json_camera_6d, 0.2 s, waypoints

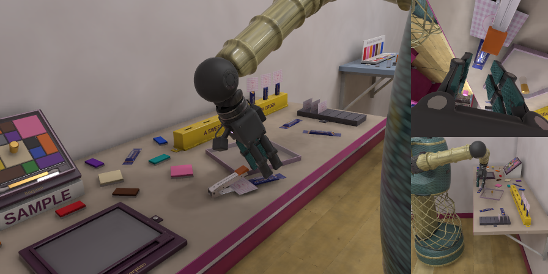R 132 56 794, 48 72 50, -43 -30 85, 38. Base. Camera 388, -5 -93 -35
{"arm": {"position": [0.132, 0.056, 0.794], "rotation": [-0.763, 0.625, -0.165, -0.429, -0.299, 0.852], "gripper": 0.038}, "base": [0.000, 0.000, 0.000]}

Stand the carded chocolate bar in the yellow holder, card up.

{"arm": {"position": [0.128, 0.069, 0.796], "rotation": [-0.761, 0.627, -0.165, -0.430, -0.299, 0.852], "gripper": 0.038}, "base": [0.000, 0.000, 0.000]}
